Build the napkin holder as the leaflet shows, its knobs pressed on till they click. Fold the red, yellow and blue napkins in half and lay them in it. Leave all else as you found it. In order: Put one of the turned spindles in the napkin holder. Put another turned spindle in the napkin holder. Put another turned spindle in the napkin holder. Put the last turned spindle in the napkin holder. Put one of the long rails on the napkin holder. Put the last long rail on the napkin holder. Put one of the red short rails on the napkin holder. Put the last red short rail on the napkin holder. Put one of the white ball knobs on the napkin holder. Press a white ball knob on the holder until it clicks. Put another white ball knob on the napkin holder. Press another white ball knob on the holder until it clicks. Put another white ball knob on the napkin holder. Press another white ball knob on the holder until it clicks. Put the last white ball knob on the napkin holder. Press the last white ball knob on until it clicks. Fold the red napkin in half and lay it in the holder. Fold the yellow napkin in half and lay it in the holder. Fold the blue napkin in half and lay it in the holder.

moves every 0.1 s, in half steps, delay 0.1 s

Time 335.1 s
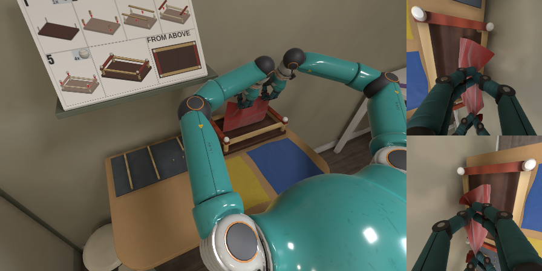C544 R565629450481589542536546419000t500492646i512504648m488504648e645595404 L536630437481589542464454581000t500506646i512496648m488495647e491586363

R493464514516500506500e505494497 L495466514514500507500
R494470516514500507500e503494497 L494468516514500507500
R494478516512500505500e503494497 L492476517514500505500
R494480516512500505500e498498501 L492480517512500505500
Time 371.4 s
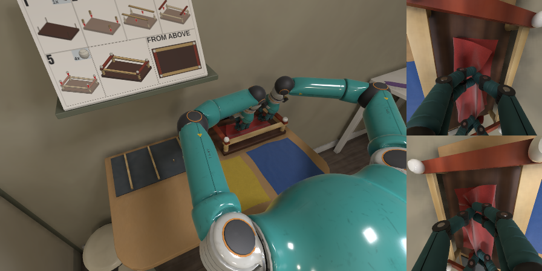C544 R565659448484592535537539416000t500493646i512504648m488504648e646605406 L536661434484592535463462585000t500506646i512496648m488496647e488601366

L500500500
hold
hold
hold
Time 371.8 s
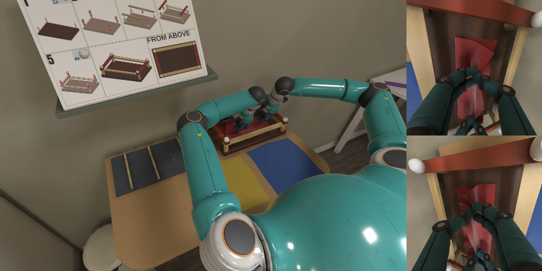C544 R565659448484592535537539416000t500493646i512504648m488504648e646605406 L536662435485592536463461584000t500506646i512496648m488496647e488601366

hold
hold
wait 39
R499502504502500499500 L499500502501500502500
L497502505502500501500
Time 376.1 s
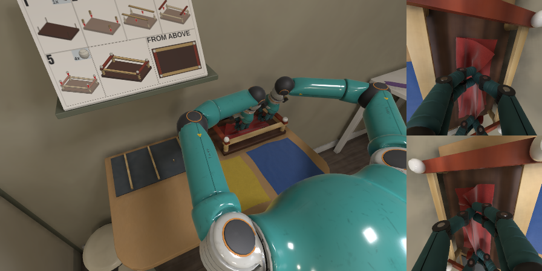C544 R565659449484592536537539416000t500493646i512504648m488504648e646605406 L536662435484592536463461584000t500506646i512496648m488496647e488601366

R498504507502500501500 L498504507502500501500
R496504509505500503500 L496504507502498501500
R495504512 L494504510504500501500
R496504509504500501500 L494504510505500503500
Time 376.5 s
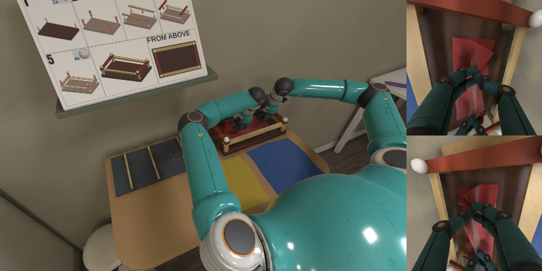C544 R564660450483591538537542417000t500493646i512504648m488504648e646606406 L536662437483591538463458583000t500506646i512496648m488496647e488601366

R496504507 L496504507
R499502504502500501500 L500502506502500501500
L499502504
R501500502
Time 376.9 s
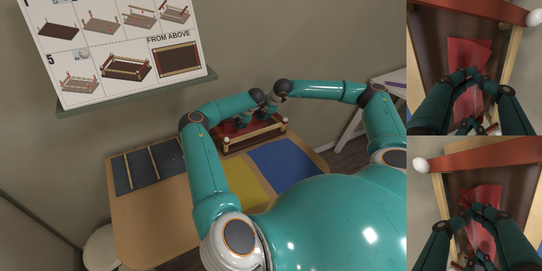C544 R564660452482590540536543418000t500493646i512504648m488504648e645606406 L535663438482590540464456582000t500506646i512496648m488496647e489602366

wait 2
Ri500487494
Rt500511494i500492495m500492495 Lt500490494i500509495m500507495
Rt500499498i500503498m500504498 Lt500502498i500497498m500496498
Rt500489499i500513499m500513499 Lt500512499i500487499m500487499
Rt500487500i500514500m500515500 Lt500515500i500485499m500486500
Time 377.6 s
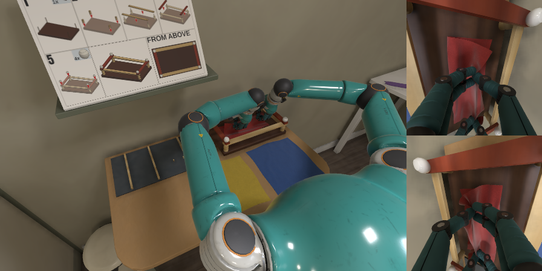C544 R564660452482590540536544418000t500493646i512505647m488505647e645607406 L535663438482590540464456582000t500506645i512495647m488495647e489602366

Rt500488500i500513500 Lt500513501m500488501
Rt500494500i500506500 Lt500506500
Rt500498500m500502500 Li500498500m500498500
Li500500501
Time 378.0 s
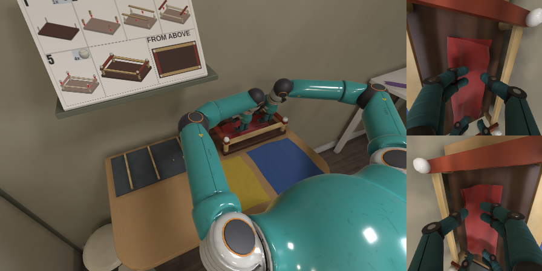C544 R564660452482590540536544418022t500480645i512519646m488519647e645607406 L535663438482590540464456582022t500520645i512481646m488481647e489602366

hold
hold
L496498501
L495494503498500499500
L491492504495500497500
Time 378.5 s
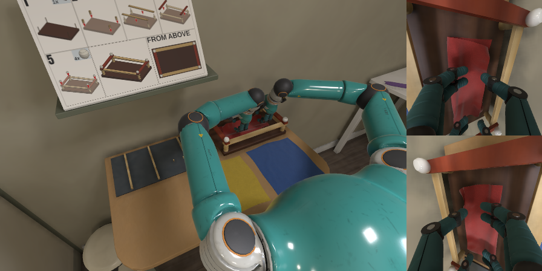C544 R564660452482590540536544418022t500479645i512519646m488519647e645607406 L535663438482590540464456582022t500520645i512481647m488481647e489602366

L487490507495500497500
L482490509493500498500
L480490509491500496500
L478492512490500494500
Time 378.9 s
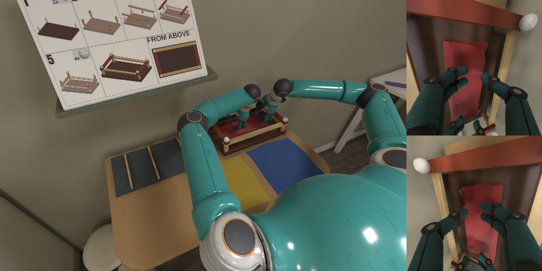C544 R564660452482590540536544418022t500479645i512519646m488519647e645607406 L532661440484592536463461584022t500520645i512481647m488481647e488601366

L478496512490500494500
L476498511491500496500
L476498511491500496500
L480500509491500496500
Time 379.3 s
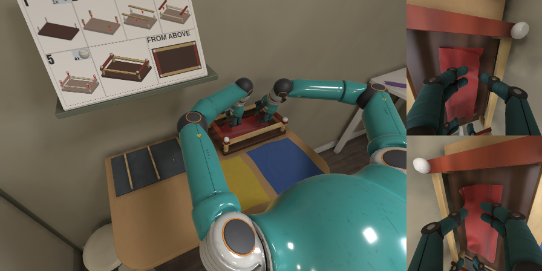C544 R564660452482590540536544418022t500479645i512519646m488519647e645607406 L526660442488595528461469587022t500520645i512481647m488481647e488602366

L484500508491500496500
L487500506493500498500
L491498504
L495500503
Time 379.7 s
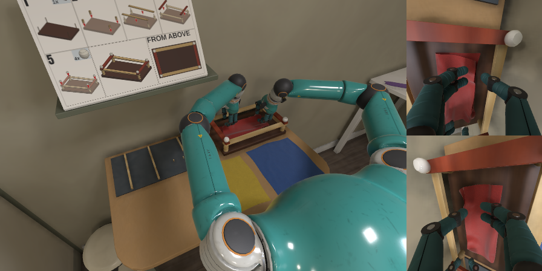C544 R564660452482590540536544418022t500479645i512519646m488519647e645607406 L523660443490597522461476589022t500520645i512481647m488481647e490603366

L498500501500500500500
hold
hold
R496500501497500497500t500504500i500496500m500495500 L502500499498500499500t500497501i500505500m500504500
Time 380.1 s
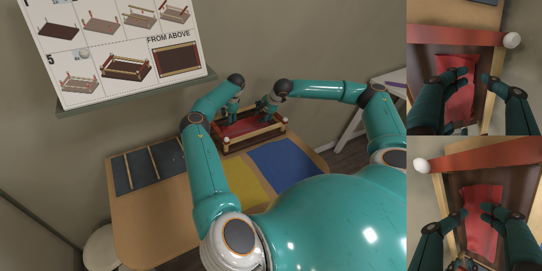C544 R564660452482590540536544418022t500479645i512519646m488519647e645607406 L523660444490597522461476589022t500520645i512481647m488481647e490603366

R494502502491500496500 L506502498493500498500t500496501i500506500m500505500
R490502503484500494500t500505500i500495500m500495500 L509506496491500496500
R486504504479500491500t500505500i500495500m500494500 L513508493488500495500t500495500i500506500m500505500
R482504503476500488500t500504500i500495500m500495500 L514510492486500495500t500494500m500505500
